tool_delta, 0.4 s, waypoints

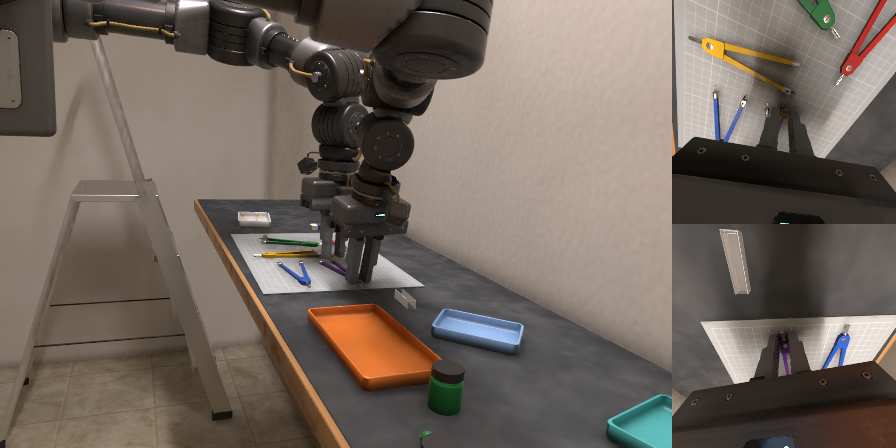R 50 240 771, -9 98 16, -86 0 -50, 15. L 10 231 868, 0 100 0, 89 0 46, 14. Base. Camera 257, 1 21 98, 100 -6 0

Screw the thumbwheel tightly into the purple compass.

R500500500500500500493 L500499501500500384500 B500500500
